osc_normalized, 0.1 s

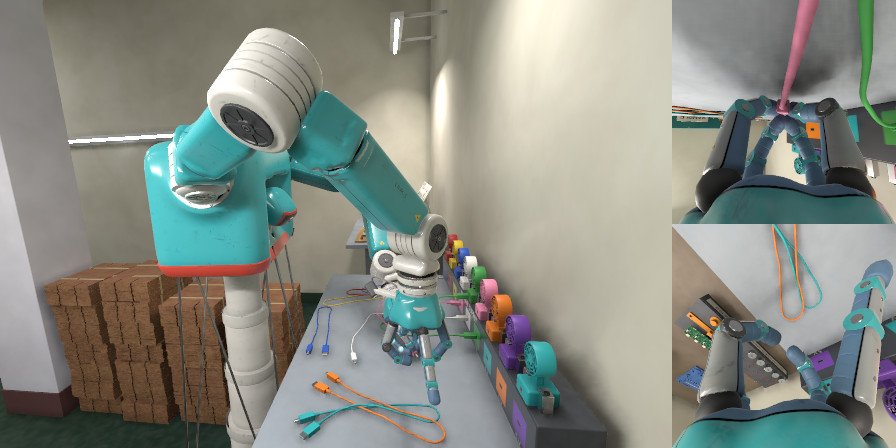R 408 -383 132, -1 0 -100, 100 9 -1, 13, tips 0 -13 111, 90 0 114, 0 13 111, -92 0 112. L 442 -167 27, 25 -66 -71, 49 71 -50, 3, tips 0 12 120, 13 0 121, 0 -4 116, -6 0 116. Base. Camera 318 -886 465, -6 98 -19, 100 5 -5

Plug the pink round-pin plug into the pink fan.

[0.000, 0.000, 0.000, 0.000, 0.000, 0.000, 0.79, 0.000, 0.000, 0.000, 0.000, 0.000, 0.000, 0.000, 0.000, 0.000, 0.000, 0.000, 0.000, 0.001, -0.001, 0.100, 0.000, 0.000, 0.000, 1.00, 0.000, 0.009, 0.012, 0.009, 0.000, 0.013, 0.000, -0.009, 0.012, -0.012, 0.000, 0.015, 0.000, 0.000, 0.000]
